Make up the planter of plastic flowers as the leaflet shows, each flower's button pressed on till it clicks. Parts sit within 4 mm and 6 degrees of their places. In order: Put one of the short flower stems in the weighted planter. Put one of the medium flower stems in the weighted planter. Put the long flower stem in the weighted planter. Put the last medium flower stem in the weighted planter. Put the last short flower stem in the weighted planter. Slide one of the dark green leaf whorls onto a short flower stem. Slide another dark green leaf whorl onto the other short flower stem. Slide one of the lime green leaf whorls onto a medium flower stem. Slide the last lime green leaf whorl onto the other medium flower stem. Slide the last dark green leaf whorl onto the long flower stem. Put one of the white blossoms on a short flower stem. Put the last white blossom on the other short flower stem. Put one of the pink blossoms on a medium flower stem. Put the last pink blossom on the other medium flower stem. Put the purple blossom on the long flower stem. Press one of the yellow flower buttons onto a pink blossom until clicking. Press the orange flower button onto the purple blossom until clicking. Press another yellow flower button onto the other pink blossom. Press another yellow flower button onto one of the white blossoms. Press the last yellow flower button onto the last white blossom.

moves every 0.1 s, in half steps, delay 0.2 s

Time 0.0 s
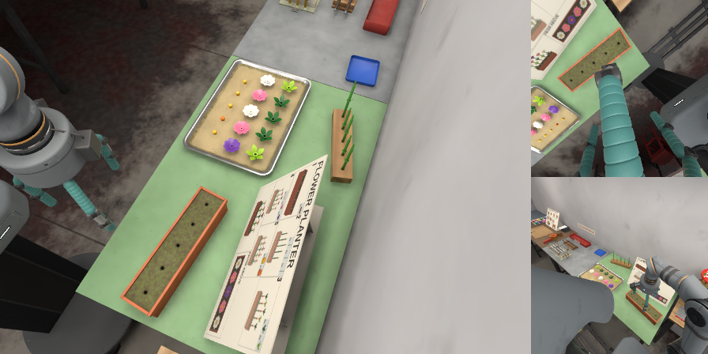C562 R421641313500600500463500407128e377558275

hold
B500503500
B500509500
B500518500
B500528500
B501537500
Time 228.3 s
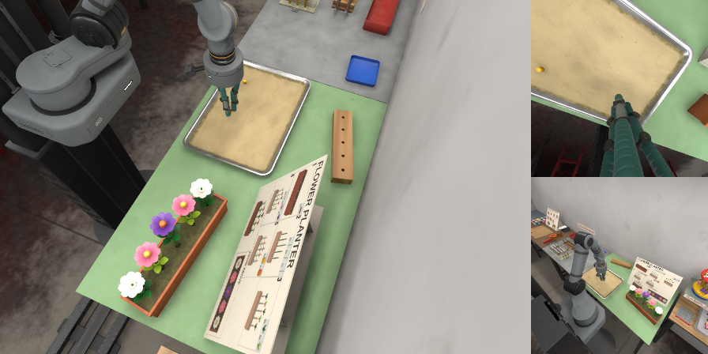C562 R474691407501600501577500436013e442568413

R489464393498482504500
R489462393499480502500
R486462396498480499500
R486464396497482501500
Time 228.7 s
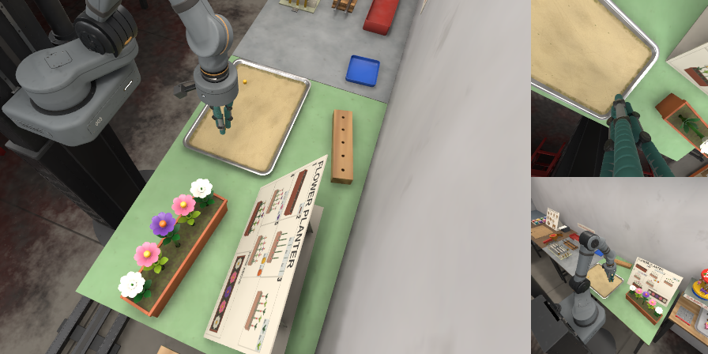C562 R472683384500600501585500448013e438564400

R487464397499482502500
R489464398499482502500
R489466398499482502500
R488466400498482499500
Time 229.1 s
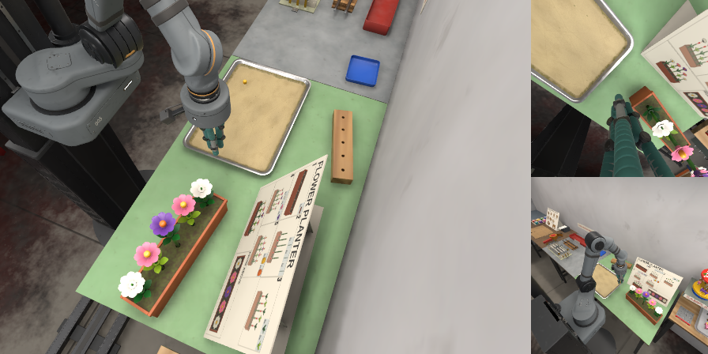C562 R469676365500600501591500459013e435562392

R488474413498484499500
R491484430500486500500
R496496455499492502500
R498504477497496501500
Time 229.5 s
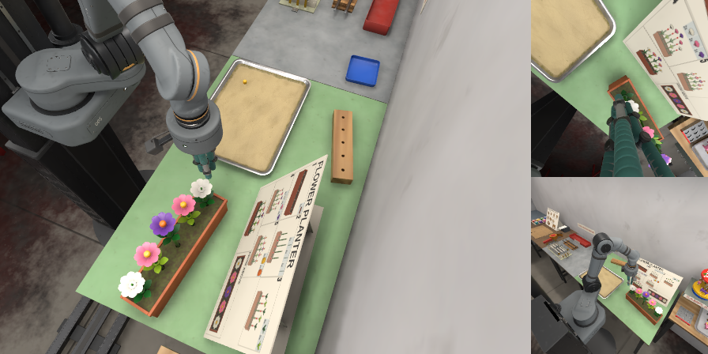C562 R466670345500600500596500471013e434561381

R500506491498498499500
R499504497
hold
hold
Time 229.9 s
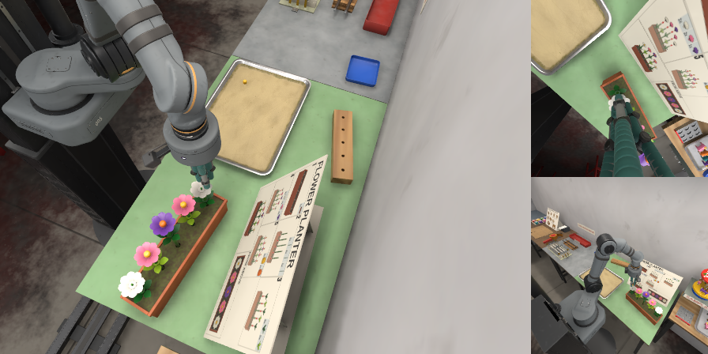C562 R466670340500600500597500474013e435562376

hold
hold
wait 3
R493504496
R487506491
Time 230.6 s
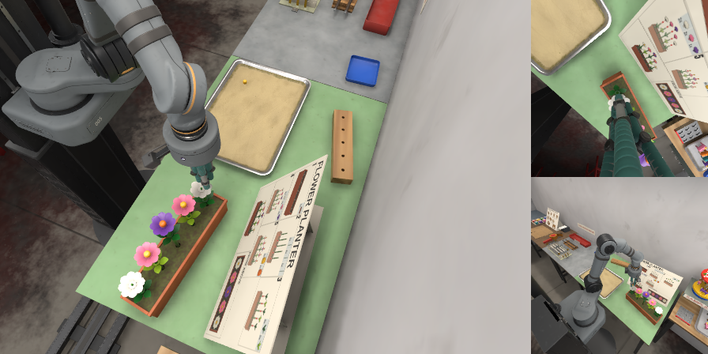C562 R466670340500600500597500474013e435562376

R485510490e499506497
R488514492
R493516496
R498516499
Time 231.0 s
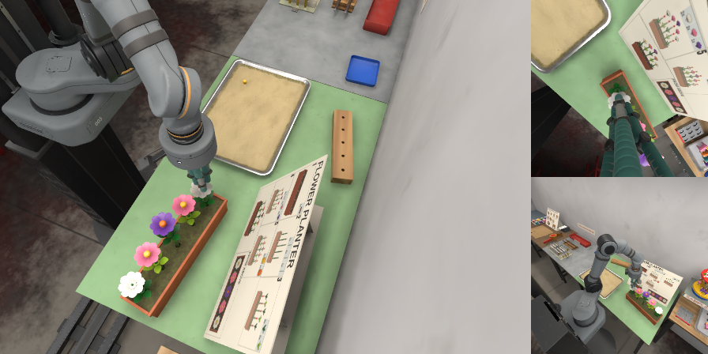C562 R463672338500600501597500474013e434563375

R500514500
R500512500
hold
hold
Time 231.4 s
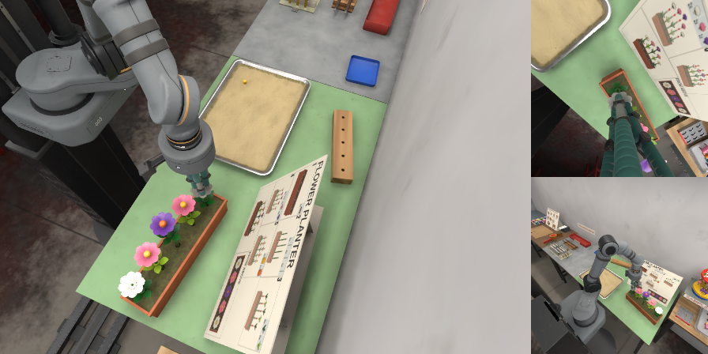C562 R463675338500600500596500474013e435563374

R500500500
R499492502
R500490500
hold
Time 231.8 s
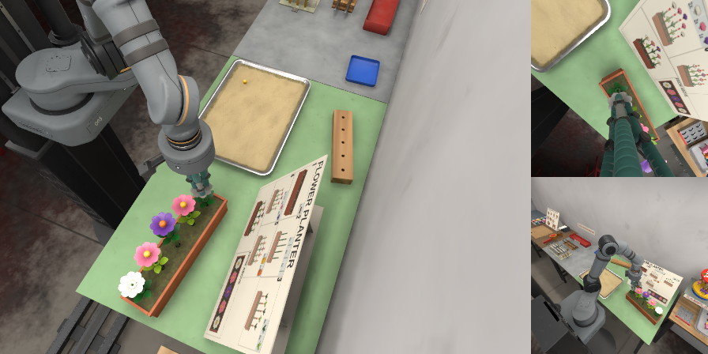C562 R463675338500600500596500474013e435563374

R500498500
hold
hold
hold
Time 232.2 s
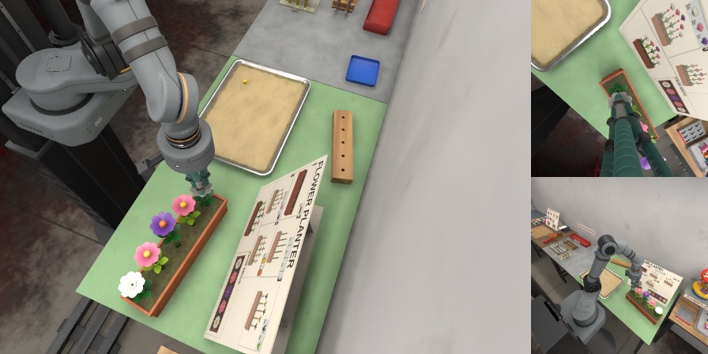C562 R463673338500600500597500474013e435563375

hold
R500504500
R500506500
R500506500
hold
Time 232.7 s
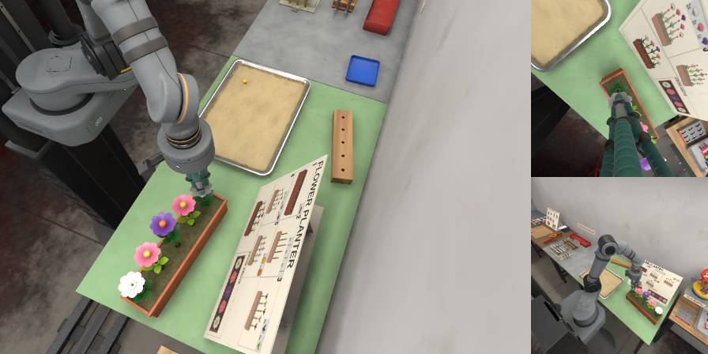C562 R463674338500600500597500474013e435563375

hold
hold
R500500500500500500510
R500500500500500500505
hold
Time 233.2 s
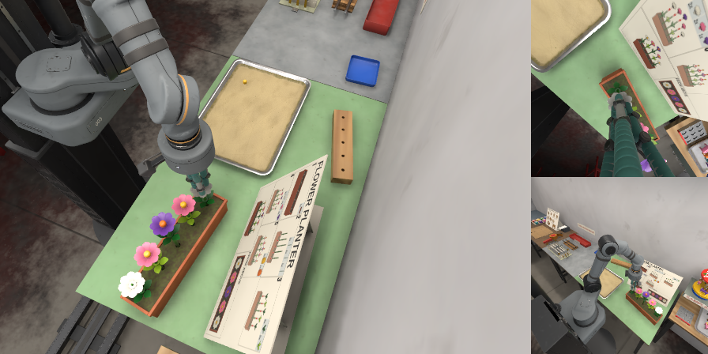C562 R463674338500600500596500474013e435563374

hold
hold
hold
R501486503
R502472505
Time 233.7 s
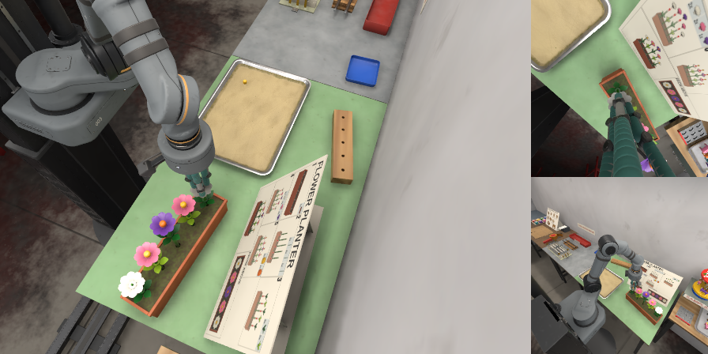C562 R463674338500600500596500474018e435563374

R504464522500504500500
R507468544500506500507
R513488572500510500500
R516510591502514501500
